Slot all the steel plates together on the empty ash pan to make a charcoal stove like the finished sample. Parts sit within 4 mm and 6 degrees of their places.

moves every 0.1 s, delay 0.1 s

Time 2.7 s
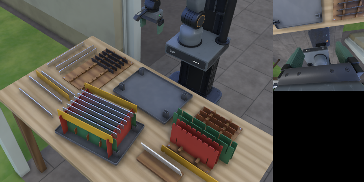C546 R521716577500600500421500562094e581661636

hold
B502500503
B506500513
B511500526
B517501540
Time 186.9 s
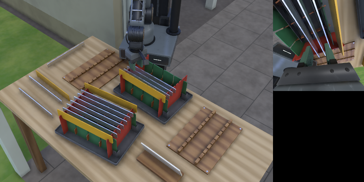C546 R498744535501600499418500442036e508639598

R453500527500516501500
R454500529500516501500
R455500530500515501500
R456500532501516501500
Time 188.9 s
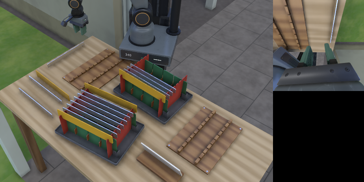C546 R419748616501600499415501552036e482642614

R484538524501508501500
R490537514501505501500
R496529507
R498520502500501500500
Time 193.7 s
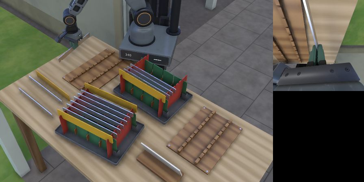C546 R414759597499600501412499547002e471648606

R539466475500486499500
R541469474500486499500
R543473473499485499500
R544477472499484499500
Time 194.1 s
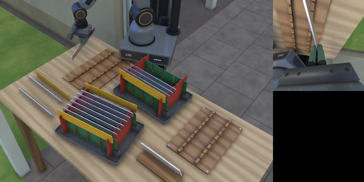C546 R431745586500600501404499528002e491640606

R545482471500484500500
R547486471500484500500
R548490470500483499500
R549494470500483499500
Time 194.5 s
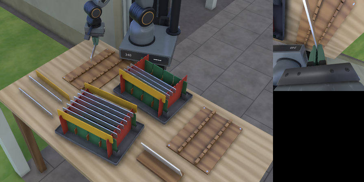C546 R450737574499600501400499505002e507637611

R549498469499483499500
R549500469499483499500
R548501469500483499500
R548502469500483499500
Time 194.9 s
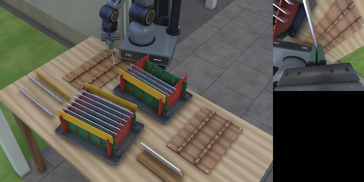C546 R471736561499600500402499480002e512638616

R549504469500483499500
R549505469499483499500
R549505469499483499500
R549506469500483499500
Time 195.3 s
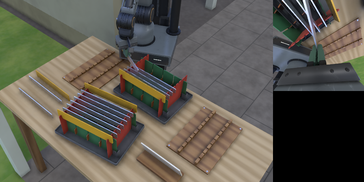C546 R491738548499600500410499456002e510637613

R549507469500483499500
R548508469500484499500
R544508472499485499500
R539507475499486499500
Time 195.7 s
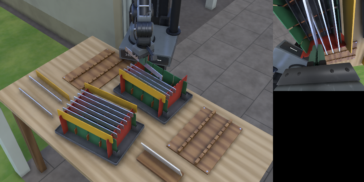C546 R512741535499600501424500435002e510638601

R529505481500490499500
R519503488500494500500
R509502494500497500500
hold
